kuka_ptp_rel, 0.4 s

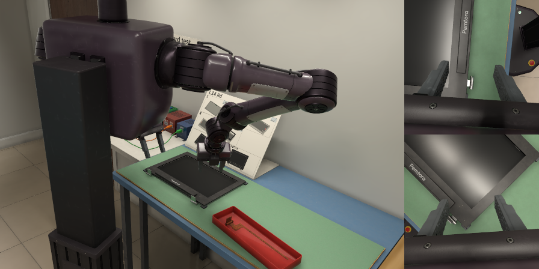R joints 75 68 -121 132 -27 -40 -83, 346 -168 139, 37 21 -90, 50 -86 0, 64. L joints 70 46 -101 107 -54 -1 -144, 370 79 129, -13 -40 -91, -94 33 0, 64. Torso joints 867. Base. Camera -702 -593 781, 83 37 -41, 42 -90 5

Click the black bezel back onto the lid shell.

END
